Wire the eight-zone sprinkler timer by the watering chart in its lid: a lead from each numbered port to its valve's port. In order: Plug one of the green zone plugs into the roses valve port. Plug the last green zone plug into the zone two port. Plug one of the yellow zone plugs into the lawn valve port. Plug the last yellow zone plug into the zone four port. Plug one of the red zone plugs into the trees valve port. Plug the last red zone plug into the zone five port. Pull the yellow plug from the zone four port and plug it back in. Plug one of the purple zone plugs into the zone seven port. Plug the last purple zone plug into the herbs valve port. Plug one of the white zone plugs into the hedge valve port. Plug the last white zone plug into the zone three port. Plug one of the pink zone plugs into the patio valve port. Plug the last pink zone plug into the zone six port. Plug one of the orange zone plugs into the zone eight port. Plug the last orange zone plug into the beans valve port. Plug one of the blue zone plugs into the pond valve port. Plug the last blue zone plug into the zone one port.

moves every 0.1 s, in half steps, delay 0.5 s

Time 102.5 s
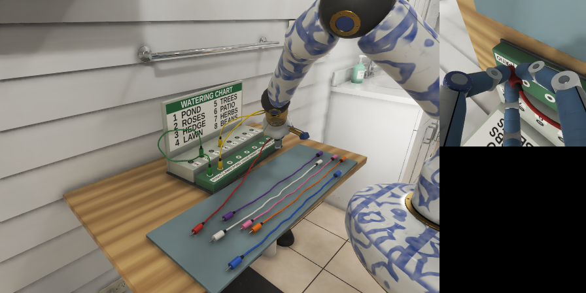C524 R550588465518573566410540481009t500489645i512505646m488506646e554489363

R505494516457506534500
R502500520457506534500
R497506527455504533500e542534582
R489512532458504530500i487495493m514495492e525546582
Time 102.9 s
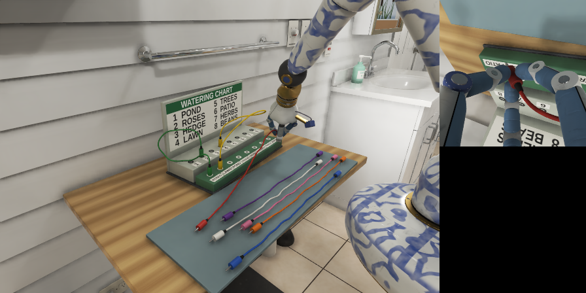C524 R551585466500590544403511477009t500489645i512505646m488506646e579474384

R473518537471502522500
R468518531485502512500
R480512516494502506500
hold
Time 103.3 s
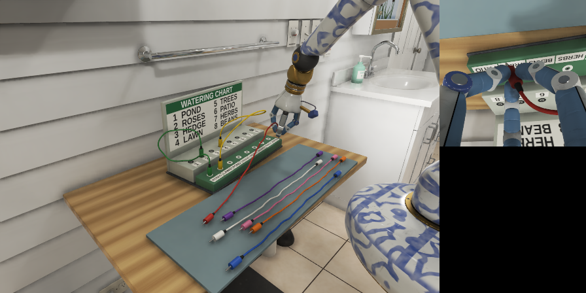C524 R552583468479596517403482482009t500489645i512505646m488506646e595474400

hold
hold
hold
hold
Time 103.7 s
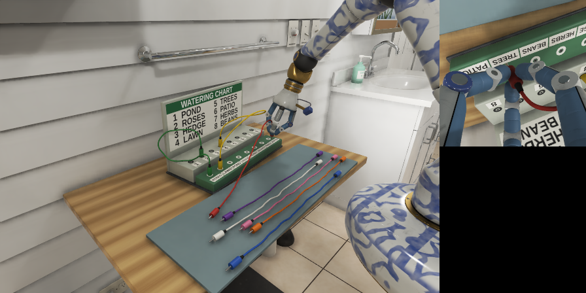C524 R547586475465594497407465489009t500489645i512505646m488506646e597483414

R494514506494500500500
R487526514489500501500i486496493
R481522519491500501500
R482510517
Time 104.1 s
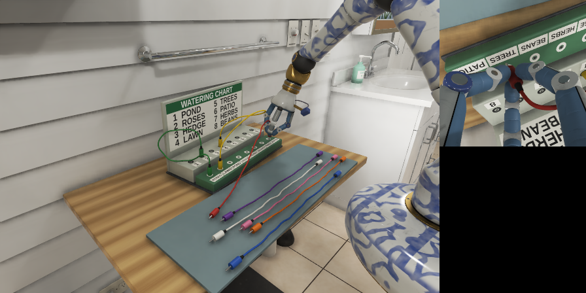C524 R547586475464593497407464490009t500489645i512505646m488506646e597483415

R482502517
R482504517500500500500
R488506511
R497508503
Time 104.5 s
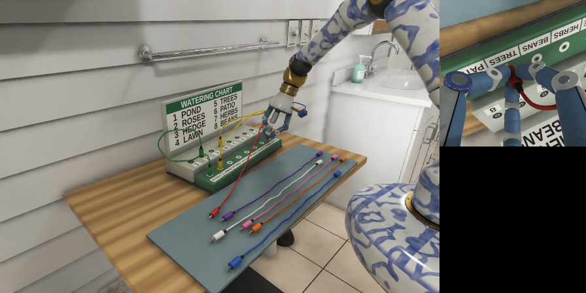C524 R545590477464593492407463492009t500489645i512506646m488506646e595487418

R500510500
R500510500
R500506500
hold
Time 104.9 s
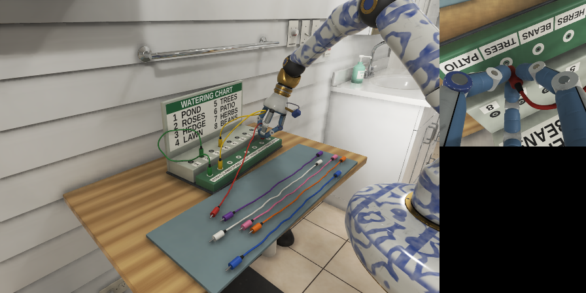C524 R541591480464593491407463492009t500489645i511506646m488506646e593491421

R500502500
hold
R500504500t500509495i484494491m518493490
R500510500t500516490i475489483m526488482
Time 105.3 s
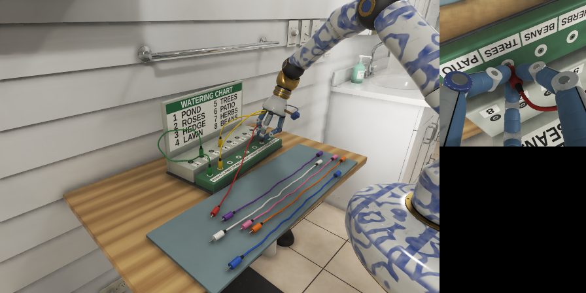C524 R541593481464593491407463492009t500489645i511506646m488506646e593493422

R500516500t500519488i472487479m529486478
R500520500m530486478
R500522500t500517490i472486479
R498526499
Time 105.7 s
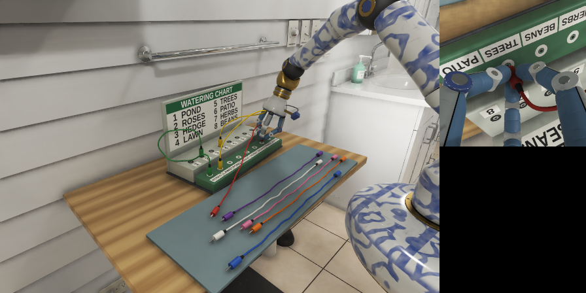C524 R541593481463593492407463492009t500489645i511506646m488506646e593493422

R498526499i473486480m529485478
Rt500517489i473484479m527484479
hold
hold
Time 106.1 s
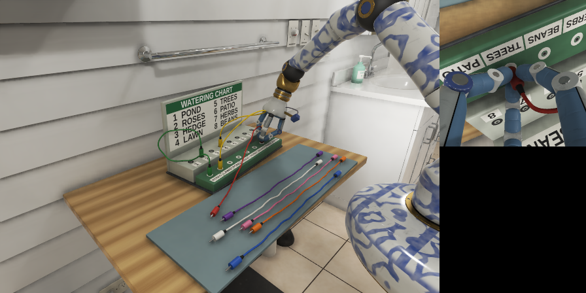C524 R541595481463593492408463492007t500491644i511506645m489507645e593493423

R498508499
R496496499t500512493i478487485m521487486
R496494499t500504498i492496496m508495496
R498496499t500500499i500501500m500501500
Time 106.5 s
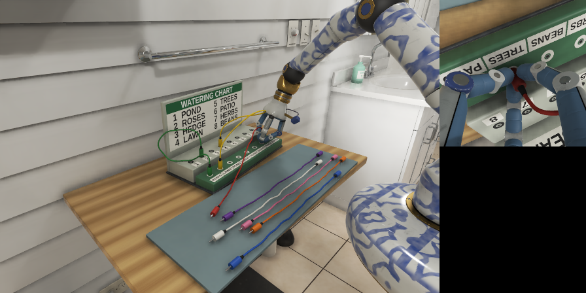C524 R541596481463593492408462492007t500493642i512507646m489508645e593494424

Rt500500499i501502500m500502500
Rt500500499i501502500m499502500
Rt500499499i501502499m499502499
Rt500495500i505504500m495503500
Rt500490502m494503500
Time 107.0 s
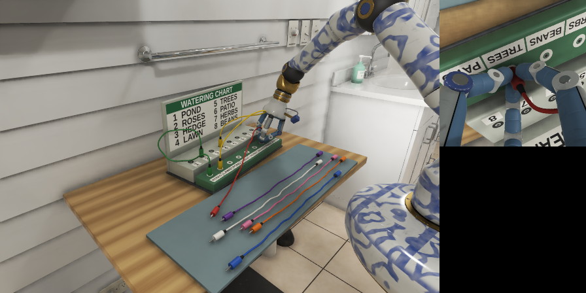C524 R541595481464593492407463492008t500491644i512506646m489507645e593494423

Rt500490503i505503501m495502501
Rm497501501
Rt500495502m498500501
Rt500494502
Rt500493503
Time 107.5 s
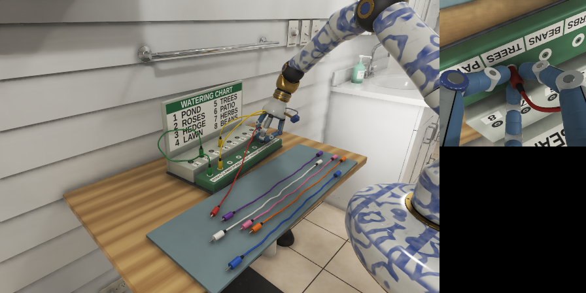C524 R541595481464593492407463492015t500488643i515509646m486510645e593494423

Rt500492503
hold
R500498500t500489503i502501500m497501500
R502480501t500488503
R503458499t500489503i502501500m498501500
R510438497t500497501
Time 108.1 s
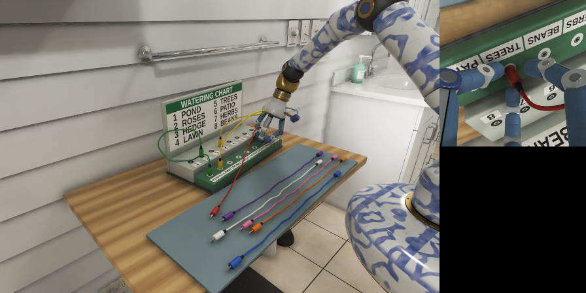C524 R541595480463593492407463492027t500480645i520512647m481511647e593494423

R520430490t500504499
R541432478496502499500t500506498
R553438461492508497500t500507499i497498500m503499500
R530458443482524496500t500507499i496497500m504498500
R493482428473538493500t500506500i495497500m504498500
